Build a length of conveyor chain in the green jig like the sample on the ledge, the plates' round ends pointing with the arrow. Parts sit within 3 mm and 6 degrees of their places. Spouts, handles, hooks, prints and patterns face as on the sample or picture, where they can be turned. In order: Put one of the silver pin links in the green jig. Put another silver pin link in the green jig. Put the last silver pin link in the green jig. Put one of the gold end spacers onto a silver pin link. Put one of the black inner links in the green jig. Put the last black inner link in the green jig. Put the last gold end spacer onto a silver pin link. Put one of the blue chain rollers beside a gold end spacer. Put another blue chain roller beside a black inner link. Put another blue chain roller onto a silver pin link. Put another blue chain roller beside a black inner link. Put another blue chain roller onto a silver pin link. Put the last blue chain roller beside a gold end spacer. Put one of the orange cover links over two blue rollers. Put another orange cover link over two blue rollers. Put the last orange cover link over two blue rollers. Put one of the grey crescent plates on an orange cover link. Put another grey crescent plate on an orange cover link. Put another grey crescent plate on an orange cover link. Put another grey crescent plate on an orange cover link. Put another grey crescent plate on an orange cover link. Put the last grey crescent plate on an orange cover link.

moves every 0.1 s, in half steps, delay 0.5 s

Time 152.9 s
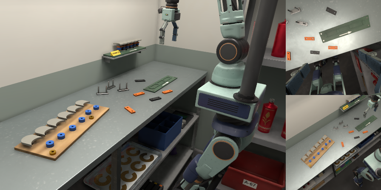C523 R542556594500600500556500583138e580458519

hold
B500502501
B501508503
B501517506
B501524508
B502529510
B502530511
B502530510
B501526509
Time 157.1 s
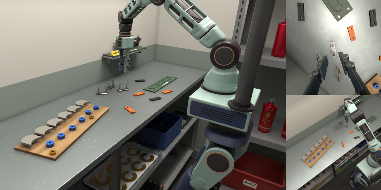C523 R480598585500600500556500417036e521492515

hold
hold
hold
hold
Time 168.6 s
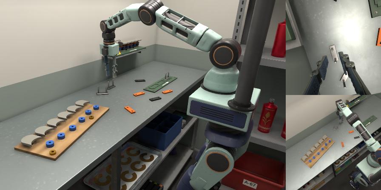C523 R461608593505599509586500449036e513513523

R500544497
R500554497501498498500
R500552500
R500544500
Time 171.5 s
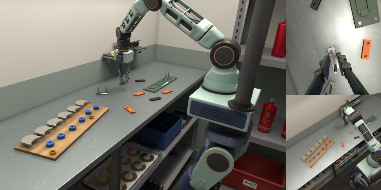C523 R484614588503599512586503450023e519495516

R597498581
R588498576504502501500
R577500567504502501500
R559510551
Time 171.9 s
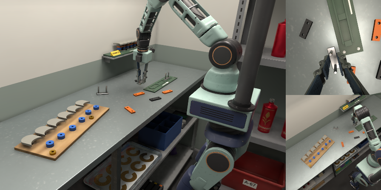C523 R513614600502599515587506450023e532488526

R542520535502500501500
R522522518
R506518505
hold
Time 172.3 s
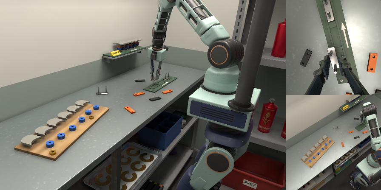C523 R530614616501599516586508450023e540489536

hold
hold
R502502501
R500506503
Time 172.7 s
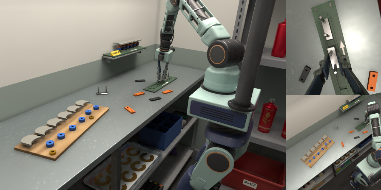C523 R540618624500598517586509450023e545493543

R500508503
R500508500
R500504497
R501502496
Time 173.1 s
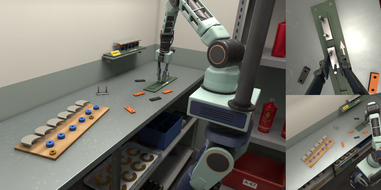C523 R540619624500598518586509450023e545493543

R501500498495500496500
R500502500489500494500
R497504503488500493500
R497506503491500495500
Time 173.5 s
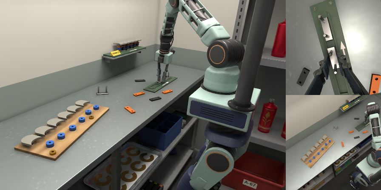C523 R540621624500598518586509450023e545495544

R500504503494500498500
R500504503
hold
hold
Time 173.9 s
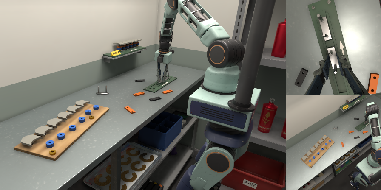C523 R540621624503599513586504450023e544497545

R500502500500500500510
R500502500500500500508
hold
hold
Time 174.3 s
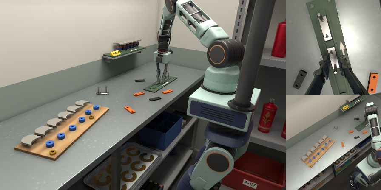C523 R540622625505599509586500450023e543500547

hold
hold
R500488500
R500470500500500500505
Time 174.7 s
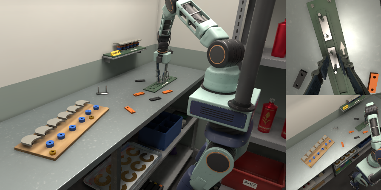C523 R540622625505599509586500450031e543501547

R495442496
R488424490500502500500
R467428477499506502500
R443448465499510502500
R419474451499518502500
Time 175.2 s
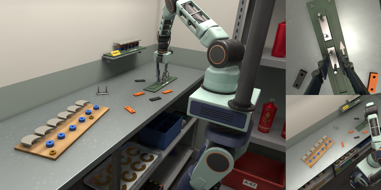C523 R540621625505599509586500449031e543500546

R403494438497524503500
R397500433497526503500
R396500434497528503500
R396502434496528505500
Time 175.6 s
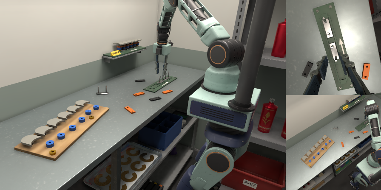C523 R537607622504599509585501448036e543492540

R398502436496528505500
R398500436496528505500e453516456
R397500433496528505500
R396502434497528503500
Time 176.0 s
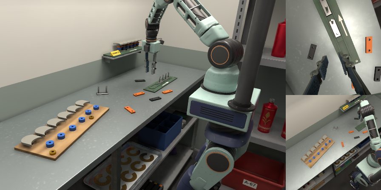C523 R517604610504600507576502435036e534489530

R396500434497528503500
R396500434496528502500
R399500437495526503500
R408502442497520503500
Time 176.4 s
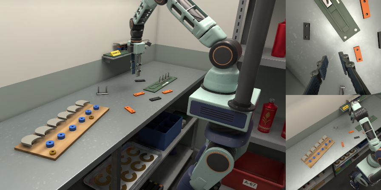C523 R495604595502600504560502420036e524492520

R420504449499514502500
R440512463
R460522477499502502500
R481524489
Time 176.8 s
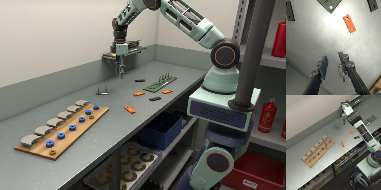C523 R472604580502600502542501409036e515497511

R493518496500500503500
hold
R500502500
hold
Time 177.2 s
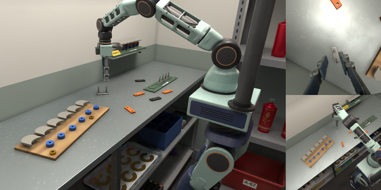C523 R454606568501600501531500405036e509505507

hold
R502512501
R502528501
R501544498
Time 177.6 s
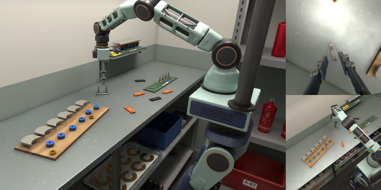C523 R452609567500600500531500405036e508506507

R500552497
R501550498
R500542500
R500528500
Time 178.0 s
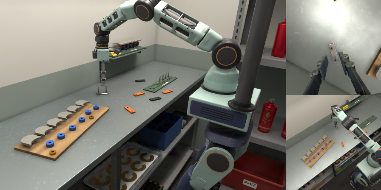C523 R452612567500600500531500405036e508507507

R500516500
R500508500
hold
hold
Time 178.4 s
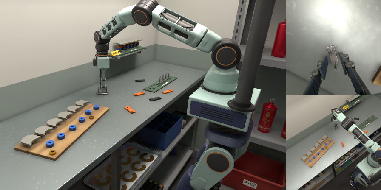C523 R452622566500600500531500405036e506513508

R500500500500500500476
hold
hold
hold
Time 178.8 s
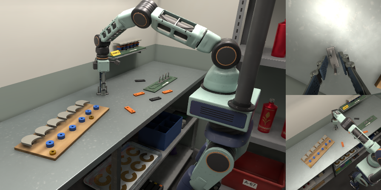C523 R452625566500600500531500405036e506514508

hold
hold
hold
hold
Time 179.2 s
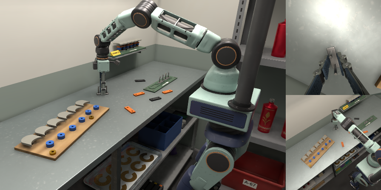C523 R452625566500600500531500405024e506514508

R502484501
R506468502500498500500
R521454509500496500500
R539452519500492500500
R570466535502484501500
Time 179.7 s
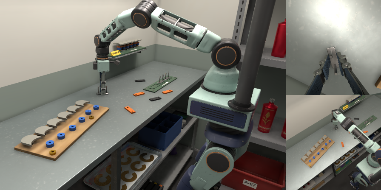C523 R452625566500600500531500405023e506514508

R595486545503476503500
R607496550503470500500
R608498551504466498500
R608500551506466499500
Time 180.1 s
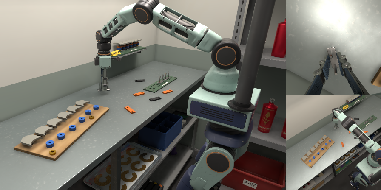C523 R457616569500600501534501406023e509507508

R610498552504466501500
R609498554504466501500
R607498553506466499500
R607498553506468499500
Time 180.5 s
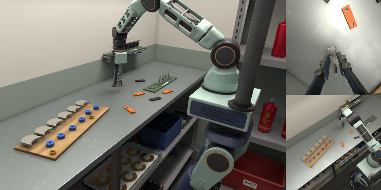C523 R475615578498600503551503414023e515498512

R606498551504468498500
R600498549504474498500
R585500542504482498500
R563510531503490500500
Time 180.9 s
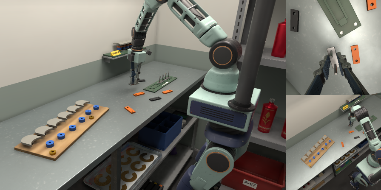C523 R502615592496600506573507432023e529488523

R542522519501494498500
R521524509
R506516502
R500508500
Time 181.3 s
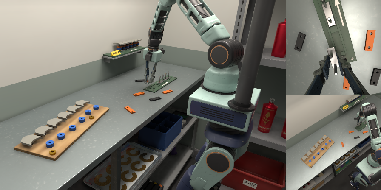C523 R521614602495600508584509446023e539486531

hold
hold
hold
R500502500
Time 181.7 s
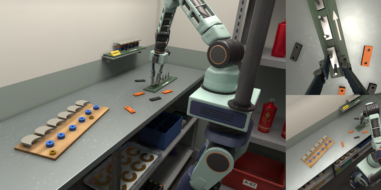C523 R529619605495600509586508450023e543487536

R500506500
R500508500
R500506500
R501504498
R501502496
R500502497494500498500e489510501
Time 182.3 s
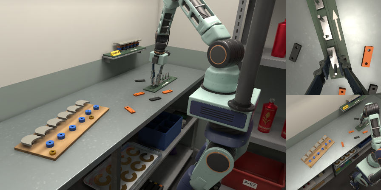C523 R529619605495600509586508450023e543488537

R499502502490500497500
R497504503489500494500
R500504503492500494500
R499504502495500496500
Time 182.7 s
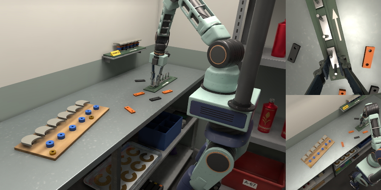C523 R529621605495600509586508450023e543488537

R499504502
hold
R500502500500500500500
hold
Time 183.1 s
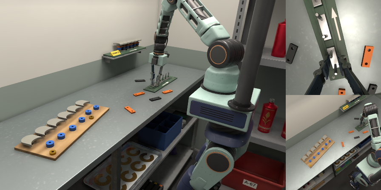C523 R529622605498600503586503449023e541492539

hold
R500504500500500500510
R500504500500500500508
hold
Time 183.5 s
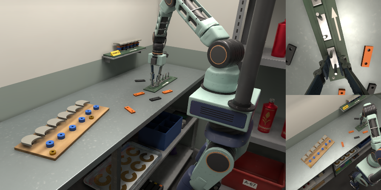C523 R529622605500600501586500449023e540494539

hold
hold
hold
R501488498
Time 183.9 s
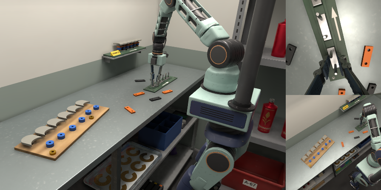C523 R529622605500600500586500449026e539494539

R501470498
R497446495
R490438484
R474452460
R454478433498498499500
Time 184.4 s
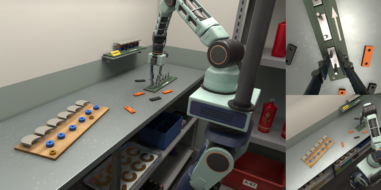C523 R529622606500600500586500449031e539494539

R439494410498496499500
R431498398
R429500394500498500500
R429500394500496500500
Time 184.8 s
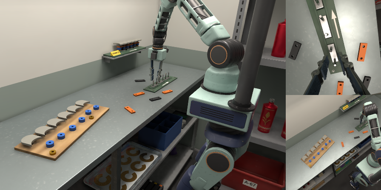C523 R528613604500600501586500449031e541488535

R427500390499494502500
R428500393
R429500394497496500500
R429502391498496499500
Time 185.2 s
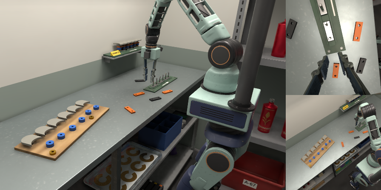C523 R516609586500600500587500451031e537481522

R429500394500496500500
R428500393499496502500
R428500396499496502500
R428500396498496499500
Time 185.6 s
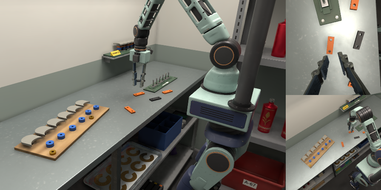C523 R500609562500600501588501453031e533476508

R428500393498496499500
R429500394499496502500
R429500394499496502500
R429500394499496502500
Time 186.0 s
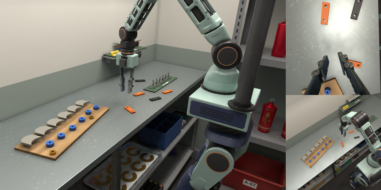C523 R483609535500600500590500456031e528476491

R433502402
R441504415500498500500
R456518437
R474532460
